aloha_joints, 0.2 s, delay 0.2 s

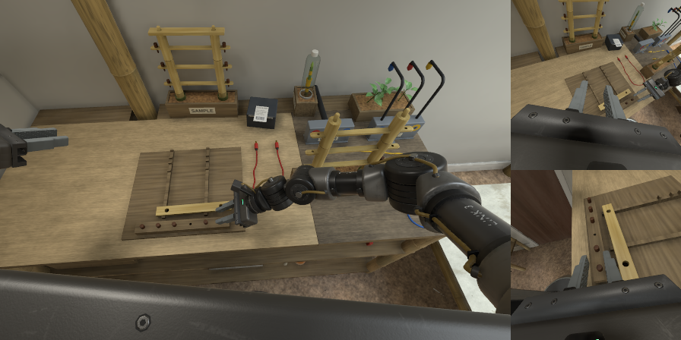R joints 57 8 -110 78 -14 6 -130, 400 136 88, -13 80 -59, 99 16 0, 27. L joints 91 105 -97 130 -33 0 -95, 424 454 396, 69 -38 -62, -48 -88 0, 31. Torso joints 913. Base. Head 5 57. Camera 120 6 795, 54 4 -84, 8 -100 0
[1.580, 1.825, -1.689, 2.273, -0.584, -0.003, -1.657, 0.28, 0.993, 0.140, -1.921, 1.357, -0.251, 0.107, -2.272, 0.25, 0.913, 0.000, 0.000, 0.000, 0.081, 0.999]

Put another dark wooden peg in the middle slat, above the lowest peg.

[1.580, 1.825, -1.689, 2.273, -0.584, -0.002, -1.658, 0.28, 0.986, 0.135, -1.924, 1.345, -0.246, 0.108, -2.277, 0.25, 0.913, 0.000, 0.000, 0.000, 0.081, 0.998]
